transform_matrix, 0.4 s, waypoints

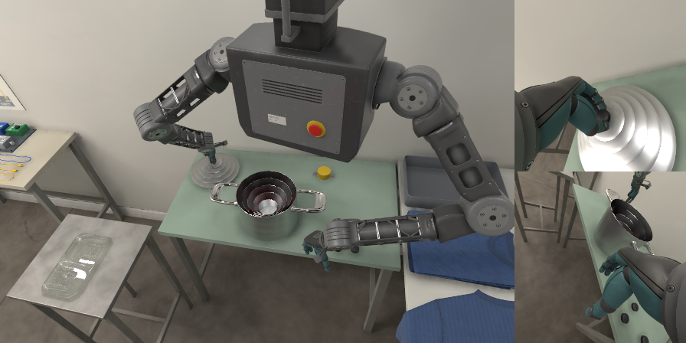R -142 -94 151, -7 -15 -99, 46 87 -17, 79, tips 15 0 124, 21 93 125, 4 94 126, -12 94 122. L 185 566 82, 0 0 -100, -69 -73 0, 22, tips 15 -27 124, 24 -64 125, 5 -65 125, -10 -43 56. Base. Camera -692 -292 1171, 58 40 -71, 47 -87 -11
right matrix: -0.884 0.462 -0.074 -0.142 0.468 0.871 -0.150 -0.094 -0.005 -0.167 -0.986 0.151; gripper: 0.079; thumb: 0.015 0.000 0.124; index: 0.021 0.093 0.125; middle: 0.004 0.094 0.126; ring: -0.012 0.094 0.122
left matrix: 0.728 -0.686 0.004 0.185 -0.686 -0.728 -0.003 0.566 0.005 0.000 -1.000 0.082; gripper: 0.022; thumb: 0.015 -0.027 0.124; index: 0.024 -0.064 0.125; middle: 0.005 -0.065 0.125; ring: -0.010 -0.043 0.056
base: 0.000 0.000 0.000

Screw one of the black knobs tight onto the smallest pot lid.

right matrix: -0.884 0.462 -0.073 -0.141 0.468 0.871 -0.152 -0.095 -0.006 -0.168 -0.986 0.151
left matrix: -0.209 -0.978 -0.003 0.181 -0.978 0.209 -0.016 0.562 0.016 0.000 -1.000 0.078; gripper: 0.008; thumb: 0.018 -0.062 0.109; index: 0.021 -0.046 0.119; middle: 0.006 -0.047 0.118
